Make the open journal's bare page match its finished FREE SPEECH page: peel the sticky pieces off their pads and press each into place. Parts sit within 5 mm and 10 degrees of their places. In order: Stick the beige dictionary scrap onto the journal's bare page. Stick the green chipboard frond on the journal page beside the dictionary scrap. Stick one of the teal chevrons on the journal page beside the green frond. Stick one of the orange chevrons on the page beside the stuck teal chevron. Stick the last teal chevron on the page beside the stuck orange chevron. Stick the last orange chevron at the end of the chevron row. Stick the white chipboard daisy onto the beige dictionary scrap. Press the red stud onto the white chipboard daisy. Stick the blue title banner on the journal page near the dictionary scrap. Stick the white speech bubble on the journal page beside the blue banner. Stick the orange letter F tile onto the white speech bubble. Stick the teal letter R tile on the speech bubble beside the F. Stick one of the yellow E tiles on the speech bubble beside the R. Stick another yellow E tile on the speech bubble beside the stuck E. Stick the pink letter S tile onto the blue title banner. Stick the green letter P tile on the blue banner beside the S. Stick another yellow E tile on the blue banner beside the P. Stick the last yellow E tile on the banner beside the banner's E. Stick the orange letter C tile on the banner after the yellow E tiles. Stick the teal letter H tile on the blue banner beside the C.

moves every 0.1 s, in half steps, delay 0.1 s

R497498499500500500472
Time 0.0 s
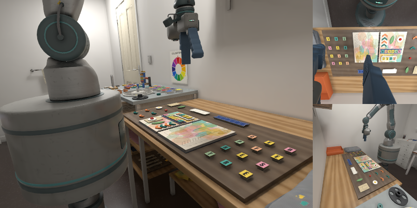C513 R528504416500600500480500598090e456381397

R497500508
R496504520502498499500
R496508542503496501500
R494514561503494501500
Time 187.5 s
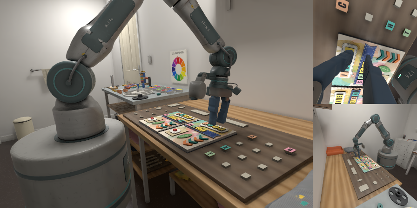C513 R556565414482598490415480452031e502437405

R585510450495500504500
R581514452495500504500
R567518459497500504500
R551518468497500504500
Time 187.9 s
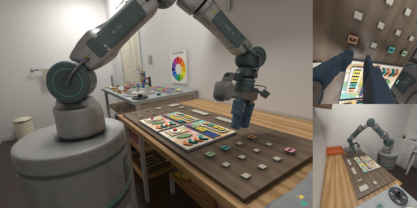C513 R572567405478597488416475453031e511446402

R532514480
R517510489496500502500
R506504495
R500500500
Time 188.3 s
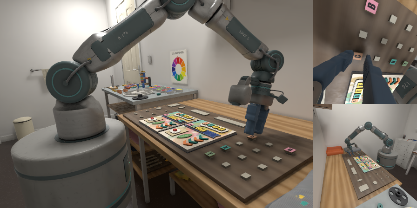C513 R580570399475596487416472453031e518454400

hold
hold
hold
hold
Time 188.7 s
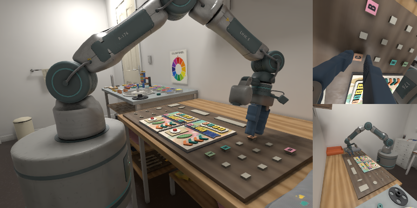C513 R580570399475596486416472453031e518455400

hold
R496498502
hold
R498496501
hold
R498498501
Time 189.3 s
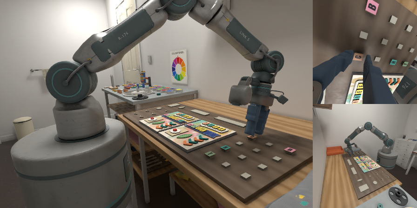C513 R580570400475596486416472453031e518454401

R498508501
R500516500
R499520498
R500516500
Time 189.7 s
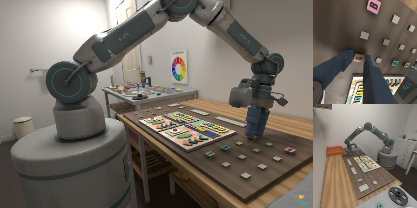C513 R580573400475596486416472453031e519456401

R498508501500500500500
R501502502
hold
hold
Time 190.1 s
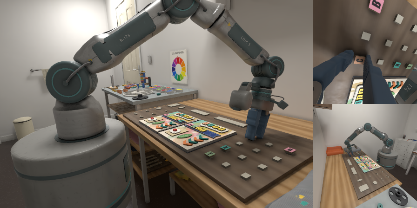C513 R581575400475596486416471453031e520457401

hold
R498498501500500500489
hold
hold
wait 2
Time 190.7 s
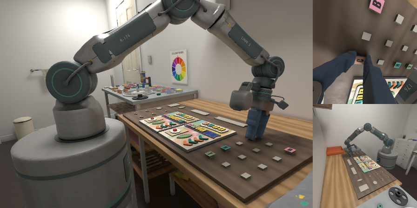C513 R581575400475596486416471453024e520458401

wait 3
R501496502
R502492504
R499486503502500499500
R493478503501500497500
R480468505503500496500
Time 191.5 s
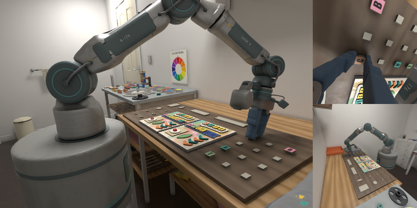C513 R581574400475596486416472453024e519457401

R464460513502500495500
R441462520504500494500
R422468527
R413478531503498496500
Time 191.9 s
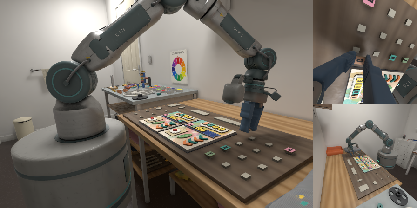C513 R574567403479597488415476453024e512447401

R411486532503498496500
R410496530505500496500
R414502529505500496500
R429508523503500496500
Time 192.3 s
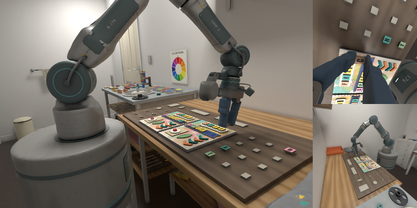C513 R557565409483598490415480452024e501435404

R445512520503500496500
R464512513
R478508506501500497500
R490504503
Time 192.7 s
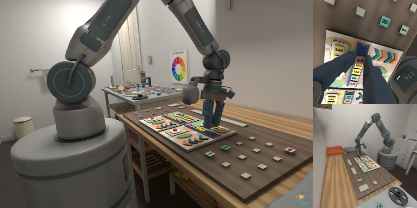C513 R545567413485599492414483451024e495431406

hold
hold
hold
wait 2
R499498498
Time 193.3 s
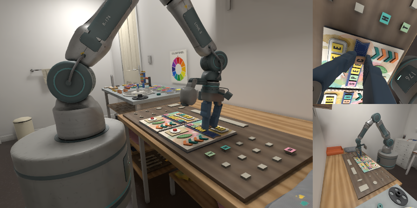C513 R544568414486599492414484451024e495431406

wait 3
R497508499503500501500
R497518499
R497522499
R497516499
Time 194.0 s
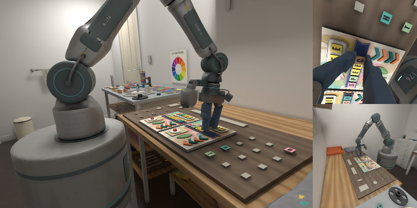C513 R544570414486599493414484451024e496432406

R497508499
R497504499500500500510
R498500501500500500504
hold
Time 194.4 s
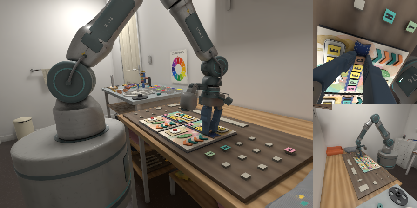C513 R544573413486599493414484451025e498433406

R500502500
hold
hold
hold
